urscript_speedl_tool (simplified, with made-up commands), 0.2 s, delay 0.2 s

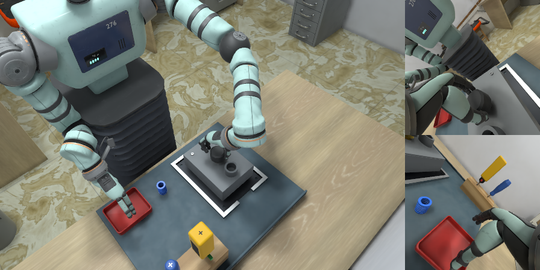R -268 774 373, 0 100 0, 66 0 -75, 81, tips 13 -10 103, 18 89 104, 3 90 105. L 3 744 509, -1 100 -1, 85 1 -52, 49, tips 13 -9 105, 18 -70 105, 4 -70 105. Base. Camera 877, -4 79 61, 100 5 0

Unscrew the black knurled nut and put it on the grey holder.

right: speedl(in_tool([0.000, 0.000, 0.000, 0.00, 0.00, 0.00]), a=5)
right: rq_move(0)
right: set_thumb([0.000, 0.000, 0.000])
right: set_index([0.000, 0.000, 0.000])
right: set_middle([0.000, 0.000, 0.000])
left: speedl(in_tool([0.004, -0.002, -0.002, 0.01, -0.02, 0.04]), a=5)
left: rq_move(124)
left: set_thumb([-0.001, 0.010, 0.000])
left: set_index([0.000, 0.008, 0.000])
left: set_middle([0.000, 0.008, 0.000])
set_base([0.000, 0.000, 0.00])
